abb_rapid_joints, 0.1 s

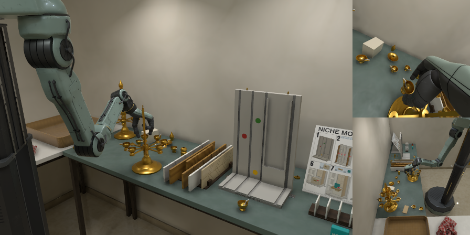R joints -68 17 100 -26 -88 40, 372 507 961, 2 1 -100, 93 37 3, 31, tips 19 22 148, 20 91 150, 8 52 89, -13 49 79. Torso joints 728. Base. Camera 326 -950 1484, 15 95 -29, 99 -16 -3
MoveAbsJ [-67.8,16.9,100.4,-26.3,-88.3,39.7], vmax, fine, tool0;
g_MoveTo 31.0;
Set_thumb [19.1,21.5,148.3];
Set_index [19.7,90.8,150.1];
Set_middle [8.2,52.4,89.2];
Set_ring [-13.3,48.8,79.4];
Set_torso [727.5];
Set_base [0.0,0.0,0.0];

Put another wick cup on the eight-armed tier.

MoveAbsJ [-67.7,19.1,103.9,-26.5,-93.4,37.0], vmax, fine, tool0;
g_MoveTo 32.5;
Set_thumb [19.2,21.1,148.3];
Set_index [19.7,92.0,150.1];
Set_middle [8.2,52.1,89.0];
Set_ring [-13.4,49.2,78.9];
Set_base [-0.4,0.0,0.0];
